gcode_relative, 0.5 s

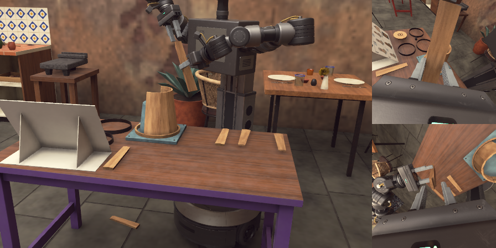R 489 131 1250, 0 46 -89, 0 -89 -46, 36. L 491 202 1135, 0 -89 -46, -100 -1 0, 39. Base. Camera 1498 1269 1380, -65 -69 -33, -73 68 2

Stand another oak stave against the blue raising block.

T1 G91 G1 X0.3 Y-1.3 Z0.1
T2 G91 G1 X0.0 Y-1.5 Z-0.5 A0.0 B0.0 C0.0 S29.6
M100 (base) 0.0 0.0 0.5
